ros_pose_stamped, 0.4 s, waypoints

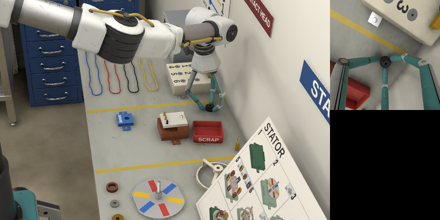R 702 -88 15, 16 -1 -99, 98 -8 16, 29, tips 0 -20 199, 18 11 199, -18 10 199. Base. Camera 165 -1340 1018, 24 76 -60, 96 -27 4
pose: {position: {x: 0.7019, y: -0.0878, z: 0.0149}, orientation: {x: 0.734, y: 0.675, z: 0.054, w: 0.057}}
gripper: {position: 0.0288}
thumb: {thumb_x: 0.0000, thumb_y: -0.0202, thumb_z: 0.1994}
index: {index_x: 0.0183, index_y: 0.0107, index_z: 0.1994}
middle: {middle_x: -0.0183, middle_y: 0.0105, middle_z: 0.1994}
base: {forward: 0.0000, left: 0.0000, turn_left: 0.000}

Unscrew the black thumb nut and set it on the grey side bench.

pose: {position: {x: 0.7020, y: -0.0879, z: 0.0150}, orientation: {x: 0.734, y: 0.675, z: 0.055, w: 0.057}}
gripper: {position: 0.0111}
thumb: {thumb_x: 0.0000, thumb_y: -0.0150, thumb_z: 0.1987}
index: {index_x: 0.0135, index_y: 0.0072, index_z: 0.1978}
middle: {middle_x: -0.0124, middle_y: 0.0071, middle_z: 0.1978}
